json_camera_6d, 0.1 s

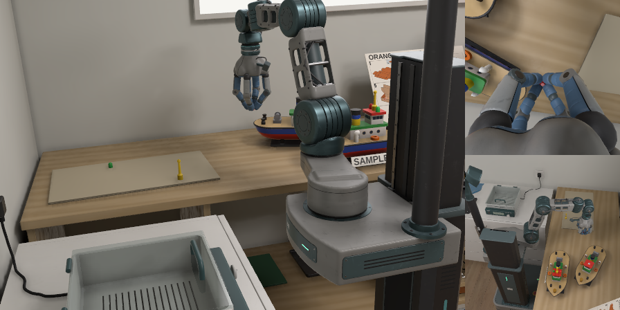R 63 -160 1647, 4 95 32, -95 -6 31, 8, tips 0 -12 157, 13 0 157, 0 14 157, -14 0 157. Base. Camera 557, -4 -94 -32
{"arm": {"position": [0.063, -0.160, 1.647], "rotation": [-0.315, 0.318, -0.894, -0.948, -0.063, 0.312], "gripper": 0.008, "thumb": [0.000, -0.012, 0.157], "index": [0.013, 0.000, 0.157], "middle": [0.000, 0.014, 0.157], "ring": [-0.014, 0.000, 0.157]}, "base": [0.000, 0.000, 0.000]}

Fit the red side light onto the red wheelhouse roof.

{"arm": {"position": [0.117, -0.181, 1.674], "rotation": [-0.435, 0.308, -0.846, -0.899, -0.105, 0.425], "gripper": 0.000, "thumb": [0.000, -0.006, 0.153], "index": [0.002, 0.000, 0.151], "middle": [0.000, 0.004, 0.151], "ring": [-0.003, 0.000, 0.151]}, "base": [0.000, 0.000, 0.000]}
